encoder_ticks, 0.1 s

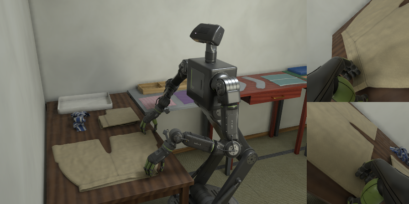R joints 0 53 -45 133 0 -71 65, 324 -203 15, 3 0 -100, 100 0 3, 53, tips 15 12 124, 21 79 126, 4 81 125, -13 79 122, -28 81 109. L joints -1 17 -9 115 8 -73 16, 437 221 15, 3 0 -100, -100 0 -3, 51, tips 15 -14 124, 21 -79 125, 4 -80 125, -12 -79 122, -28 -81 109. Torso joints 446. Base. Camera 846 1404 899, -30 -88 -37, -94 33 -1
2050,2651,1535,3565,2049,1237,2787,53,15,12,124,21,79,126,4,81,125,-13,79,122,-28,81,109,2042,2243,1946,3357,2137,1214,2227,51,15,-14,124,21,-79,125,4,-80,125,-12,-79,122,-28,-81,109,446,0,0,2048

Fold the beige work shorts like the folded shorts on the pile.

2051,2646,1533,3557,2046,1240,2786,28,16,33,121,21,69,124,4,76,124,-12,74,122,-28,77,109,2045,2242,1944,3349,2138,1210,2227,31,16,-31,122,21,-70,125,4,-76,124,-12,-75,122,-28,-76,109,446,0,0,2048
